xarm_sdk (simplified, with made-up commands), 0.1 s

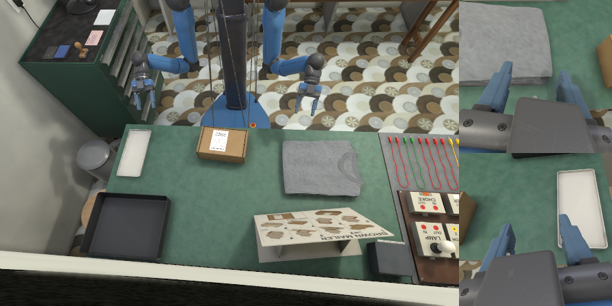R 458 -372 181, 84 15 -53, 18 -98 0, 60. L 460 371 181, 84 -15 -53, -17 -98 0, 60. Base. Camera 1125 136 1088, -44 -9 -90, -8 100 -6
right.set_servo_cartesian([458.1, -372.2, 181.0, -180.0, -58.2, 10.2])
right.set_gripper_position(545)
left.set_servo_cartesian([460.1, 370.6, 181.4, -179.5, -58.2, -10.5])
left.set_gripper_position(546)
base.move(0.0, 0.0, 0.0)

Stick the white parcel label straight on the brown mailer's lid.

finish()
